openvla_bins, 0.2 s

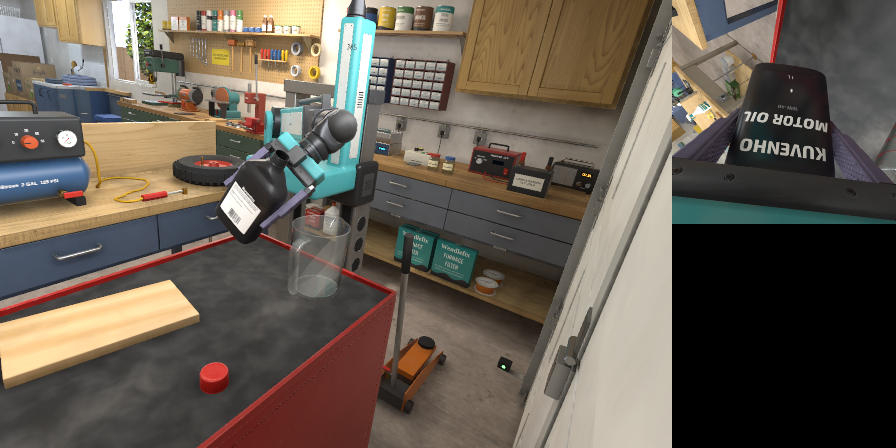R -189 -45 799, -75 65 -12, 66 73 -16, 113. Camera 1380, 10 -93 -36

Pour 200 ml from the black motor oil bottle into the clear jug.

131 125 118 139 104 138 206
